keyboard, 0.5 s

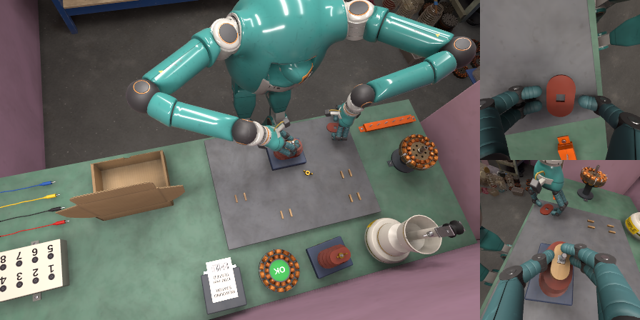R 251 933 406, 75 64 16, 39 -23 -89, 15, tips 0 -17 145, 12 9 143, -12 21 147. L 454 1044 520, 0 100 0, 6 0 100, 49, tips 0 34 130, 12 -32 131, -12 -32 131. Base. Camera 1062, 8 94 34, 100 -8 0

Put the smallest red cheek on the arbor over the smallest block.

R> z24 thumb 0 -29 9 index 0 25 7 middle 0 29 10 L> f1
